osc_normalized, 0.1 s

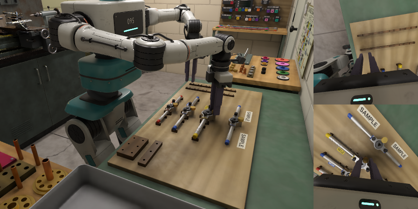R 505 23 63, 0 0 -100, 57 -82 0, 26. L 315 277 77, 0 0 -100, 100 2 0, 21. Base. Camera 656 -789 483, -40 80 -45, 89 45 0

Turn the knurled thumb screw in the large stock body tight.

[0.000, 0.000, 0.000, 0.005, 0.002, 0.041, 0.99, 0.000, 0.000, 0.000, 0.000, 0.000, 0.000, 0.67, 0.000, 0.000, 0.000]
